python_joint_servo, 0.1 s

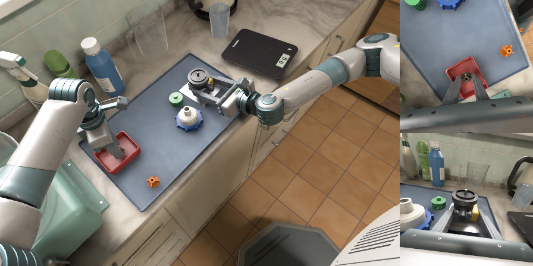R joints 59 29 -90 113 -13 -70 -93, 704 -32 974, 92 24 -30, 25 -97 0, 66. L joints 86 46 -90 89 86 -86 124, 661 311 984, 1 0 -100, -98 18 -1, 33. Torso joints 775. Base. Camera 217 255 1650, 44 -22 -87, -57 -82 -8
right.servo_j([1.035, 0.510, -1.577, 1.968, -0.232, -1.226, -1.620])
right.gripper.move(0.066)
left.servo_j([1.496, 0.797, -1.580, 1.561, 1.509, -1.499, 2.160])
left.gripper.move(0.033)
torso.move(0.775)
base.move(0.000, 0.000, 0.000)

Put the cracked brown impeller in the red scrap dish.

right.servo_j([1.041, 0.504, -1.573, 1.963, -0.217, -1.227, -1.623])
right.gripper.move(0.056)
left.servo_j([1.486, 0.796, -1.580, 1.543, 1.515, -1.495, 2.143])
left.gripper.move(0.048)
torso.move(0.772)
